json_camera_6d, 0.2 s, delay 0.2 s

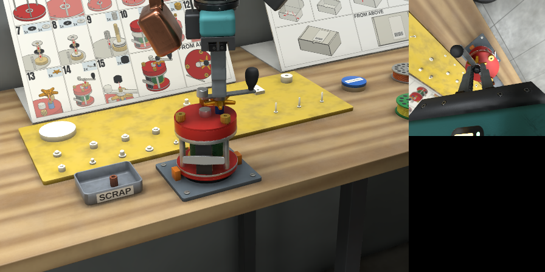R 22 -75 961, 4 89 45, 0 45 -89, 17. Base. Camera 515, -3 -89 -45
{"arm": {"position": [0.022, -0.075, 0.961], "rotation": [0.999, -0.031, -0.021, -0.004, 0.454, -0.891], "gripper": 0.017}, "base": [0.000, 0.000, 0.000]}

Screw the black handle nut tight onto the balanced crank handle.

{"arm": {"position": [0.021, -0.075, 0.961], "rotation": [0.980, 0.056, -0.193, -0.197, 0.450, -0.871], "gripper": 0.012}, "base": [0.000, 0.000, 0.000]}
